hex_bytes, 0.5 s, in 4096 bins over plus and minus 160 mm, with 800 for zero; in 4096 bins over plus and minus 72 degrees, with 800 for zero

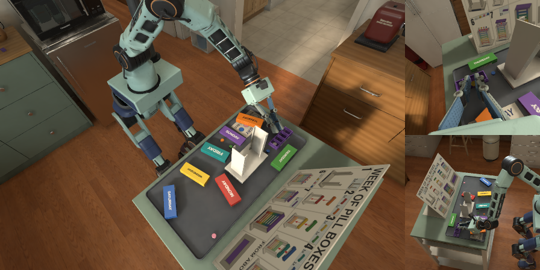R 225 651 477, 44 62 -65, -83 1 -56, 12. Camera 717, -7 82 57, 100 9 0

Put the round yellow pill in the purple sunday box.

83382E9558A383B776F12
